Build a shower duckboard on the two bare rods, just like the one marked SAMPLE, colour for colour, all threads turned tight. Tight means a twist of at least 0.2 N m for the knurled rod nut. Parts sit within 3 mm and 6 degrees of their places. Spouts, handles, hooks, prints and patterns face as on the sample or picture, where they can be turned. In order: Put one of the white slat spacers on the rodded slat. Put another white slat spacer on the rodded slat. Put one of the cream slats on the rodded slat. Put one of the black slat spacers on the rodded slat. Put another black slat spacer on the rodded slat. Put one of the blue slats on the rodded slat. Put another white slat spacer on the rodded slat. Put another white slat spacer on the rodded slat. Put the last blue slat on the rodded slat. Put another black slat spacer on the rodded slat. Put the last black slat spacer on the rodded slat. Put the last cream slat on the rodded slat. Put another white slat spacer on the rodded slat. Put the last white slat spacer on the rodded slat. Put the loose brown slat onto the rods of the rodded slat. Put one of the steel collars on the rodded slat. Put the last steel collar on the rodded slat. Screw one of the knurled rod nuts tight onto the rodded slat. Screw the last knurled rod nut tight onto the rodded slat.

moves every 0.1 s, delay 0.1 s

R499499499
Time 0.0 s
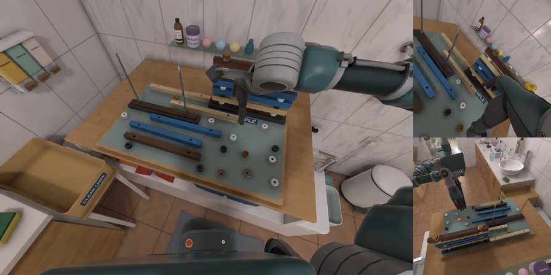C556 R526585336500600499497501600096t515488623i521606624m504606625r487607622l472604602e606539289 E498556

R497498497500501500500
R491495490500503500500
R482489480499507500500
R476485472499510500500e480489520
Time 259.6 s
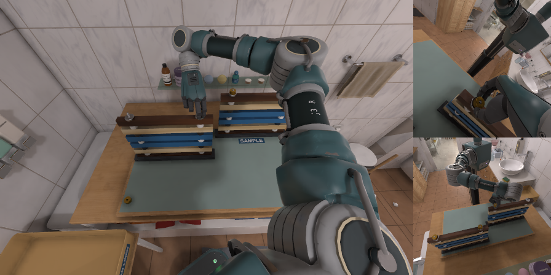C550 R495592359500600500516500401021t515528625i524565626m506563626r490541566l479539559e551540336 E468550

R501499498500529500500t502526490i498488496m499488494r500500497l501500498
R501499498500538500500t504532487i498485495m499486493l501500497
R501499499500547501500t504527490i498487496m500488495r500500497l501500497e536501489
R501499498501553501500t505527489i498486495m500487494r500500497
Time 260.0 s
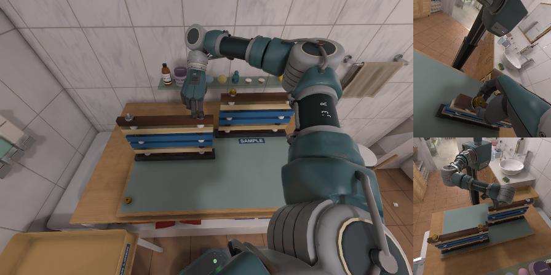C550 R495592359500600500466500406016t514531624i524564625m506562624r491540562l479539556e561540333 E468550

R501499498501556500500l500500498
R501499498500556500500t505524491i498487496m499488495r499500497l500500498
R501499498500556501500t505522493i497488497m499489496l500501498e544503475
R501498498501556501500t505520493i498489497m500490496r500501497l500501498
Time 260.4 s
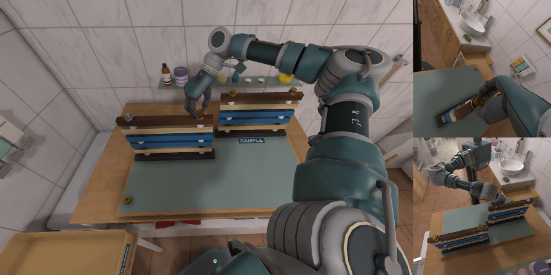C550 R495592359501600500410500457016t514531624i524564625m505562625r490540559l479539554e579542324 E468550

R500498497501553501500t505518494i498490497m500491497l500501498
R500499497501550501500t504515495i498491497m500492497r500501498
R499499498501547501500t503513496i498492498m500493498l500501499
R499499498501544501500t502512497m500494498r499501499
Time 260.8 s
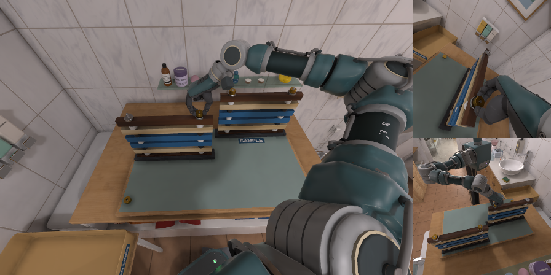C550 R495592359500600500404500527017t516531624i523565625m506562625r490541557l478541552e590544317 E468550

R499499498500543500500t502513496l500501499e504496496
R499499498500544500500r500501499
R498499498500545500500t502513496m500495498r500501499e491498508
R498499498500548500500
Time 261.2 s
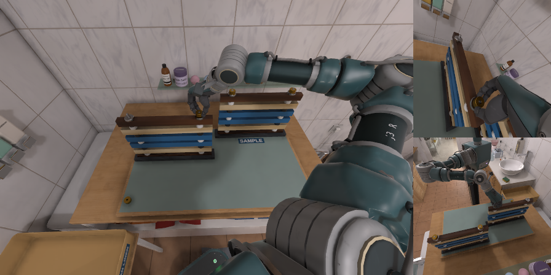C550 R495593359500600500437500578017t515530624i523564625m506561625r490542556l478542551e589542317 E468550

R498499498500552500500i499493498
R497499498500555500500
R497499498500556500500
R498499498500557500500e449479523
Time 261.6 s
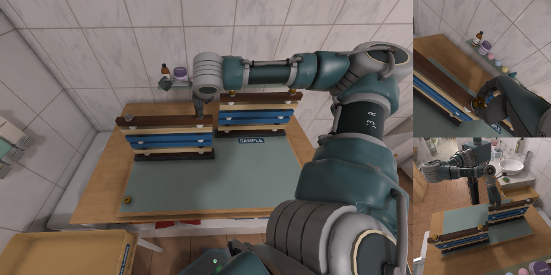C550 R495593359499600500507500600018t514530624i523564625m506562625r490543556l478542551e575537326 E468550

R498499498500557499500
R498498498500551499500e454487515
R498499497499541499500e464489509
R499498497500526500500t505514496i499492497m500493497e477487503
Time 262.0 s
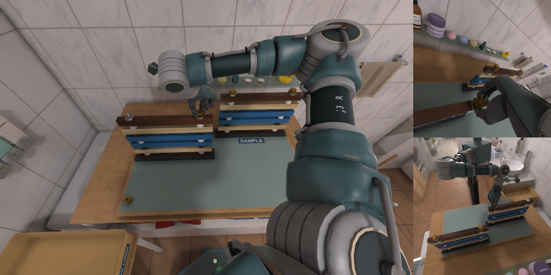C550 R495593359500600500570500572017t514531624i523564625m506562625r490543556l478542551e558531332 E468550

R499498498500512500500
Rt504515496i499491497
R499498498499501500500t504516495i498490497m500492497
Rt504517495
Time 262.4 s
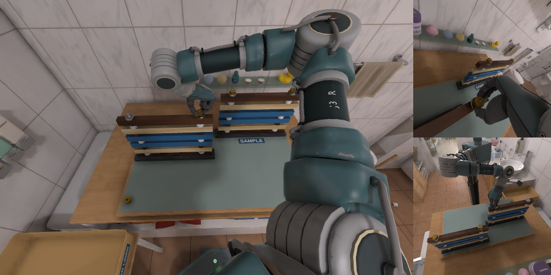C550 R495593359500600500577500564017t515531624i524565625m506562625r490543556l478542551e555529332 E468550

Rt503514495i498491497m500493497
Rt502508498i499495499m500496499
R499498498500499500500t500501500i500499500m500499500
R499498498500496500500t500499500i500501500m500501500
R499499498500491500500t500499500i500501500m500501500
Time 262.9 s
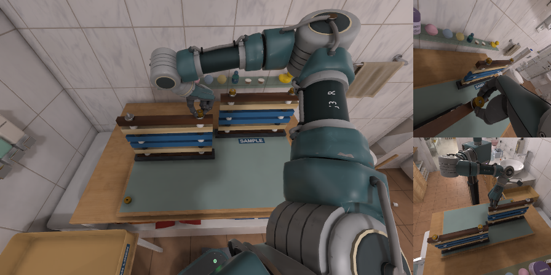C550 R495592359500600500576500564019t515530624i523566626m506563626r490543556l478542551e555529332 E468550

R499499498500483500500t500498500i500502500m500502500
R499500499500471500500t500497500i500502500m500502500
R500500499500459499500t500494500i500506500m500508499r500499502l500499501e536507489
R500500498500450499500t500494500i500505500m500508499r500498506l501498505
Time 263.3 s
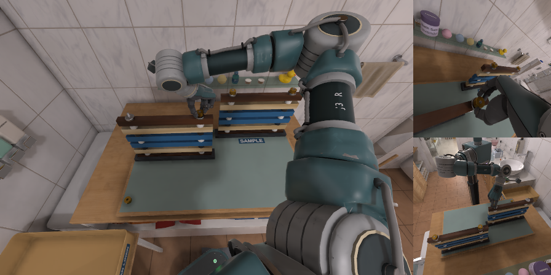C550 R495592359500600500553500585025t515527624i523569626m506567626r490543556l478542551e564531330 E468550

R501499498500445500500i500502500r500500505l500499504e552516478
R501499498500443500500m500501500r500499503l501499506
R501500498501444500500r500500502
R500500498501447500500r500500502l501499504
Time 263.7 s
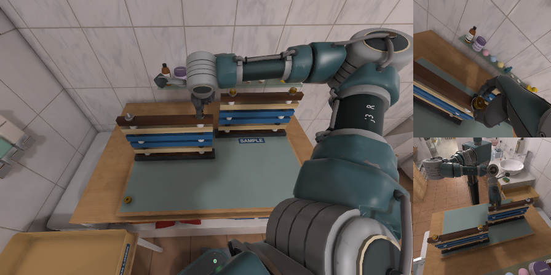C550 R495592359501600499480501598035t515522624i523572626m506573625r490541561l478539557e583538321 E468550

R500500499500450500500r500500502l500500502
R500499499500453500500r500500502e519511486
R500499500500455501500r500500502
R500499499500456501500
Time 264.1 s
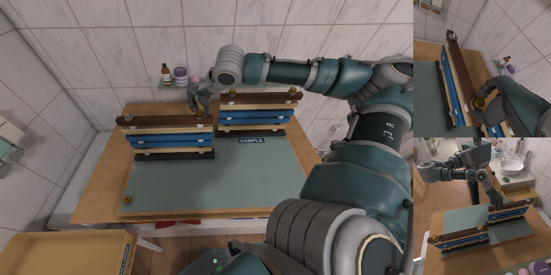C550 R495592359501600500421501562035t515522624i523572626m506572625r490541564l478539559e591543316 E468550

R500501499500456500500r500499501
R499500499500456500500r500499501
R499500499500452499500
R499500498500448499500
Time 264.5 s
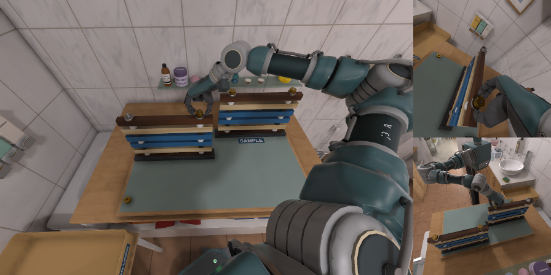C550 R495592359500600500400500505035t515522624i523572626m506572625r490540566l478539560e586544320 E468550

R498499498500445500500
R498499498500443500500e457494526
R499499498500442500500
R499500498500442499500
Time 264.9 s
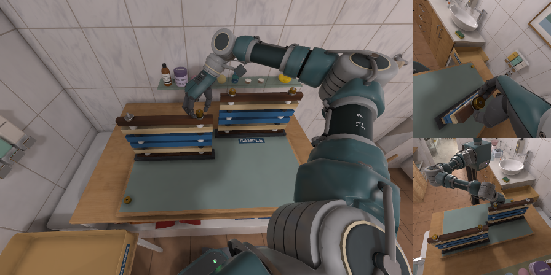C550 R494592359500600500426500433035t515522624i523572626m506572625r490540566l478539560e571542329 E468550

R499500498500443499500e450497519
R499500498500443499500
R500499498501451499500
R501499498501463499500e472497507
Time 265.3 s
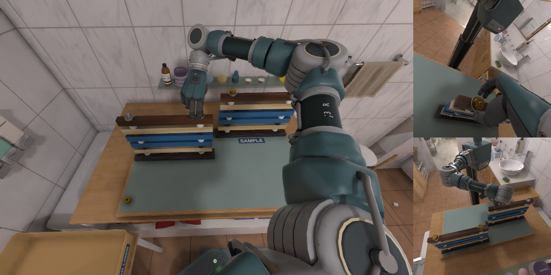C550 R494592359499600499496499400035t515522624i523572626m506572625r490540566l478539560e553541335 E468550

R501499498501479499500
R501499498500491499500
hold
R500500499
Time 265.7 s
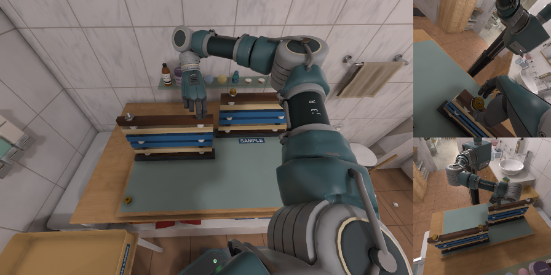C550 R495592359499600499522499402035t515522624i523572626m506572625r490540566l478539560e550540336 E468550

hold
hold
R499499498t500504500i500495500m501496500
R499499498501501500500t500510500i500494500m501490500
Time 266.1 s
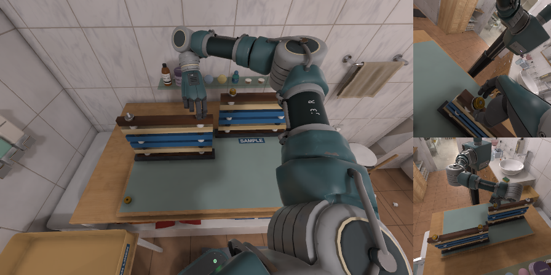C550 R495592359500600499522499402033t515523624i523571626m506571625r490540566l478539560e550540336 E468550

Rt500504500i500494500m500495500
R500499498500503500500t500504500i500494500m500495500
R500499498500509500500t501506498i500496499m500497499
R500500499500518500500t502521493i499490496m499491496r500500498l501500498
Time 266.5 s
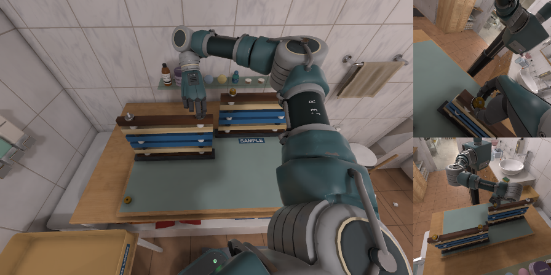C550 R495592359500600500516500401021t514528624i524564626m507564625r490540566l478539560e551540336 E468550

R500500499500529500500t503523492i498490496m499490496r500500497
R500499498500538500500r500500497l501500497e527502493
R500499497501547500500t504522492i498488496m500491496r500500497
R500499498501553501500t504523492i498487496r500500497l501500498e543501485
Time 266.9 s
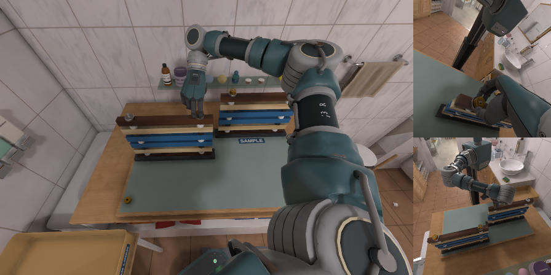C550 R495593359500600500467500406017t514531623i524564625m506562624r490540562l479539556e561542333 E468550

R501499498500555501500t504525490i498486495m500490495r500500497l500500498
R501498498500556501500t505527489i497485495m500489495r500500497l500500498
R500498498500556501500m500488495l500500498e544503475
R500498498501555501500t505526490r500501498l500501498
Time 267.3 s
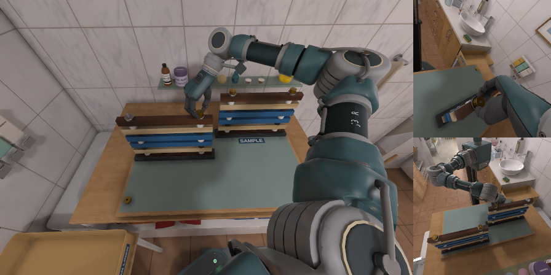C550 R495592359500600500410500457017t514531623i524564625m506563624r490540559l479539554e580543324 E468550

R500498497501552501500t505525490i498486495m500489495r500501498l500501498
R500498497501549501500t505523491
R499498498500546500500t505522492i498487496m500490496r499501499l500501499
R499498498500545500500t504521493l500501499
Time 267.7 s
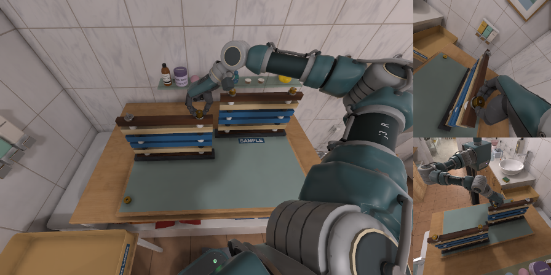C550 R495593359500600500403500525017t514531623i525564625m506563625r490541557l478541552e590544317 E468550

R499498498500545500500t504520493i497488496m500491496r500501499
R499498498501545500500r500502499l500501499e498495501
R498498498501545500500t504519493i497489496m500492496
R498498498500548500500
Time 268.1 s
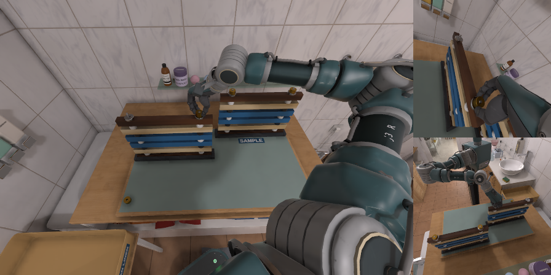C550 R495593359500600500437500578017t514531623i524564625m506563624r490543556l478542551e589543317 E468550

R498498498500552500500
R498498499500555500500t505521492i498487496m500491496
R498498499500556500500t505523492m499490496
R498498499500557500500t505524491i497486496e448479523
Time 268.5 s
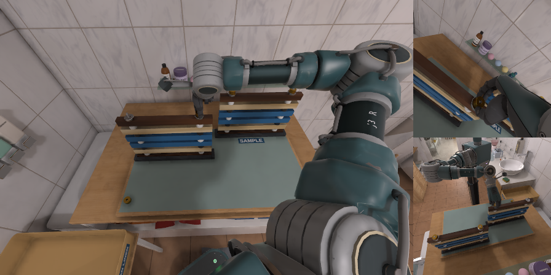C550 R495593359499600499506501600017t514531623i524564625m506563624r490543556l478542551e575537326 E468550

R498498498500557499500i497486495
R499498498500550499500t505523491e455485514
R499498498500539499500
R500498498500525499500t506522492m501490496e479492504
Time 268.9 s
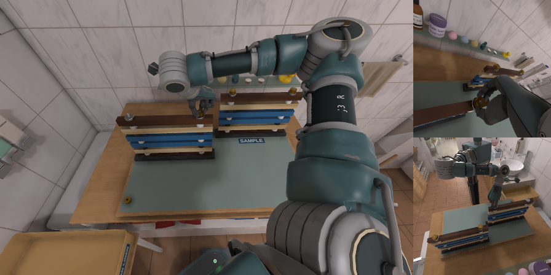C550 R495593359499600500568500573017t514531623i524564625m505563624r490543556l478542551e558531332 E468550

hold
hold
Rt504518494i498488496m500492497
R499498498t501509498i499494499m500496499
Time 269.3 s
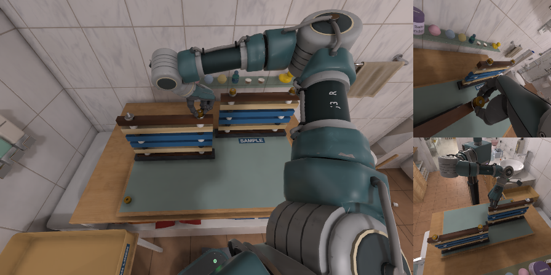C550 R495593359500600500575500566018t515531624i524565625m506563625r490543556l478542551e555529332 E468550

R499498498500499500500t499500500i499500500m500501500
R499498498500494500500t500499500i500501500
R499498498500487500500t500499500i500501500m500502500
R500499499500475500500t500498500i500501500m500502500
R500499499500463500500t500497500i500503500m500503500e532504490
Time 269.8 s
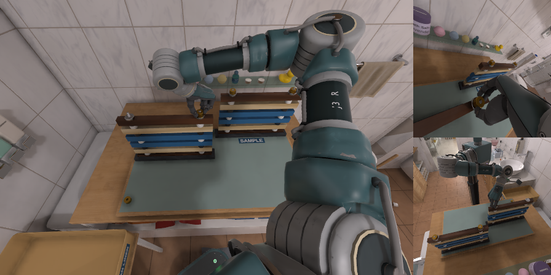C550 R495592359500600500566500575022t514529624i524567626m506566625r490543556l478542551e560530331 E468550

R500500498500453499500t500494500i500505500m500506500r500499502l500499501
R501500498500447499500t501494500m500505500r500498506l501497503
R501500498500444500500r500499504l501498504
R501499498500444500500m501501500l501499506e549523474
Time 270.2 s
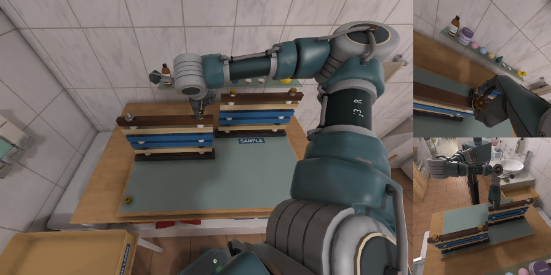C550 R495593359501600499505501600034t515523624i524572626m506571625r490541560l478540553e578536324 E468550

R500499498501446500500r500498504
R499500499501449501500l500500504
R500500499500452501500
R500500499500455500500r500500502
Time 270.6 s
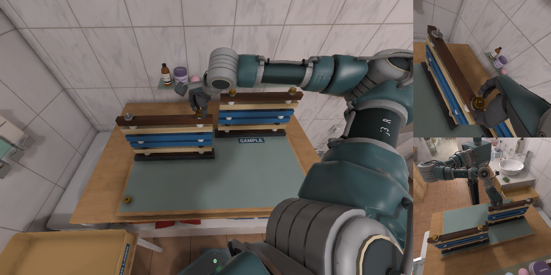C550 R494592359501600500436500577035t515522624i524572626m507572625r490539564l478539559e590543317 E468550

R500499499500456500500e504503497
R500500499500457500500r500501501
R499499499500457500500r500501501
R499501499500454500500
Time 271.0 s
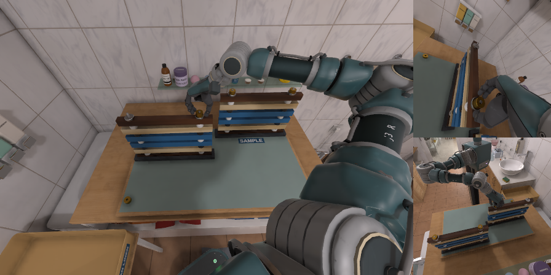C550 R495593359500600500403500525035t515522624i524572626m507572625r490540566l478540559e589544317 E468550

R499500499500450500500
R499500498500446500500
R498499498500444500500
R498499498500443499500e453494526
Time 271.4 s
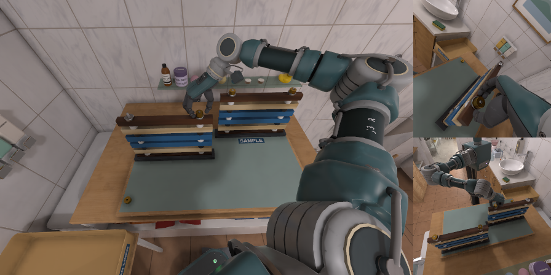C550 R495593359500600500410500456035t515522624i524572626m507572625r490540566l478540559e577544326 E468550

R499500498500443499500
R499499498500443499500
R500500497500443499500e451496517
R500499498501447499500
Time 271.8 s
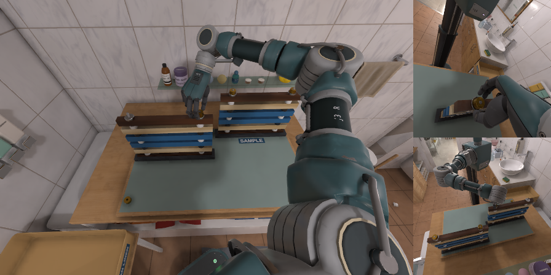C550 R494592359499600499469499405035t515522624i524572626m507572625r490540566l478540559e558542334 E468550

R500499498501458499500
R500500498500472499500
R501500498500487499500
R501500499501496499500
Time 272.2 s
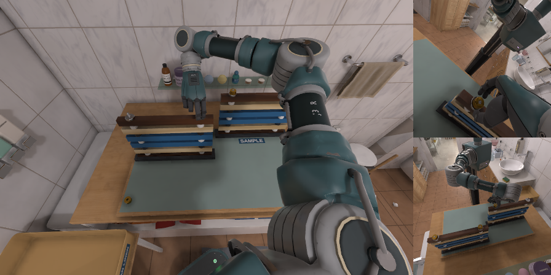C550 R495592359499600499521499402035t515522624i524572626m507572625r490540566l478540559e550541336 E468550

hold
hold
R499499498t500504501i500494500m500495500
Rt500510501m500490500
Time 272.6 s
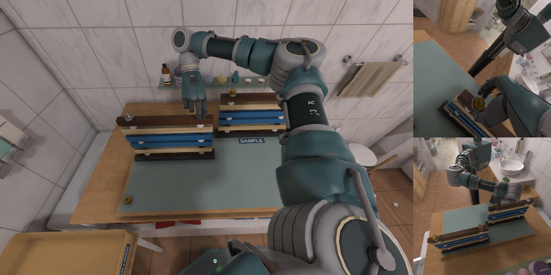C550 R495592359500600500522500402033t515522624i524571626m507571625r490540566l478540559e550541336 E468550

R499499498500501500500i500494500m500495500
R500499498500503500500i500494500m500495500
R500500498500510500500t500506498i499496499m500497499
R500500498500518500500t501516494i499492497m499492496r500500497l501500498e511500497
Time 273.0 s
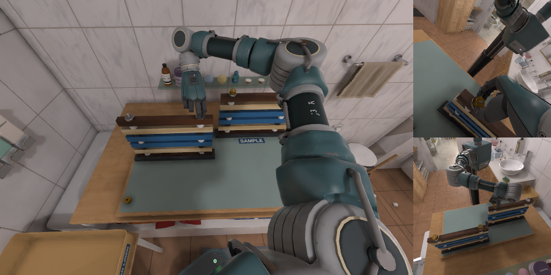C550 R495592359500600500516500401021t515528625i524564626m507564626r490540566l478540559e551541336 E468550

R500500498500529500500t502522492i498491497m499491496
R500499498500538500500t502513496i499495499m499495498r500500497l501500497
R500498498501547501500t502515495i499494498m500493497r500500497e536503490
R500499498501553501500t502516495i499493498m500492497r500500497l500500498
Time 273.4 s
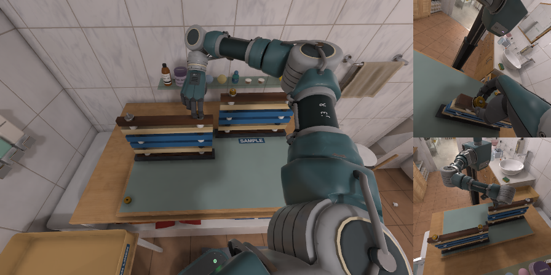C550 R495593359500600500466500406019t515530624i524564625m506564625r490540562l479540556e561542333 E468550

R500499498500556501500r500500497l500500498e547501480
R500498498500557501500t503520493i498492497m500491496r500500497l500500498
R500498498501557501500t504522492i498490497m499490496l500501498
R500498498501556501500t504525491i498489496m499488495r500501497l500501498
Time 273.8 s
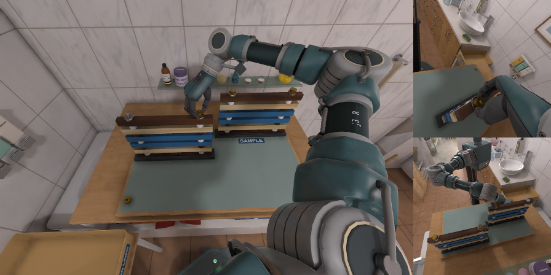C550 R495593359500600500409500458018t514530624i523564625m506564625r490540559l479540554e580543324 E468550

R500498498500552501500l500501498
R500498498500548501500i498488496e524502481
R499498498501546500500r499501499l500501499
R499498498501545500500t503521493i499490497m500490496l500501499
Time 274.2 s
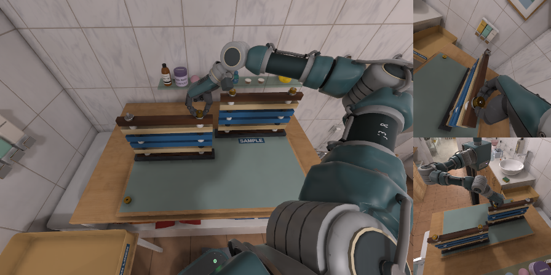C550 R495593359500600500404500527018t515531624i523564625m506564625r490541557l478541552e590544317 E468550

R499498498501544500500t504523492i499489497m500489496r500502499
R499498498500544501500t504522492i499490497
R499498498500545500500t503521493
R499498498500548500500t503520493i498491497m500490496
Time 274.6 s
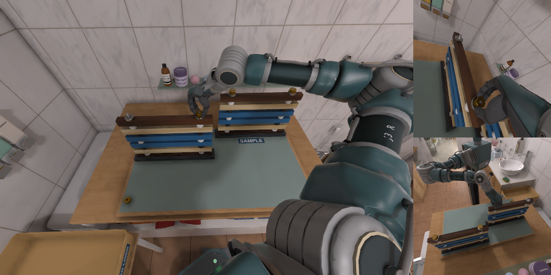C550 R495593359500600500437500578018t515531624i524564625m506564625r490543556l478542551e589543317 E468550

R498498498500552500500t503519494
R498498499500556500500t503518494m500491496
R498498499500558500500i498492497e452480526
R498498499500558499500t503517494e447476523
